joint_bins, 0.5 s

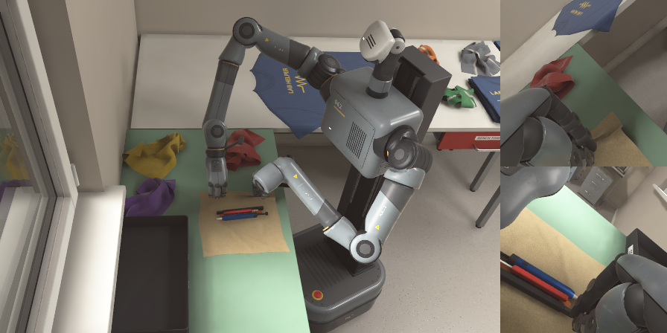R joints 102 69 -134 107 -14 16 99, 515 -123 852, -1 1 -100, 41 91 0, 0, tips 16 42 123, 24 52 125, 6 51 125, -13 51 121. L joints 34 27 -49 119 70 -83 -38, 373 -66 835, 0 1 -100, 41 91 1, 0, tips 16 -42 123, 24 -52 125, 6 -51 124, -13 -51 121. Torso joints 608. Base. Camera 1052 847 2133, -39 -58 -72, -87 48 8

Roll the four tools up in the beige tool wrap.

123 132 130 126 127 131 122 154 128 101 129 131 153 128 128 153 128 126 150 128 126 128 125 132 125 129 131 138 128 152 129 130 106 128 128 106 128 126 107 127 128 128 128 128
